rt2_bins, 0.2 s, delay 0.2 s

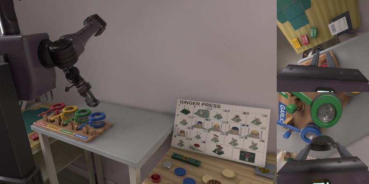R 378 -162 155, 16 -42 -89, 93 36 -1, 89. L 502 245 112, 0 0 -100, 68 -74 0, 24. Base. Camera -748 -776 636, 91 26 -33, 25 -97 -7

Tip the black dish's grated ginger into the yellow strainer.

0 127 166 132 133 132 144 75 128 128 128 128 128 128 200 128 128 128
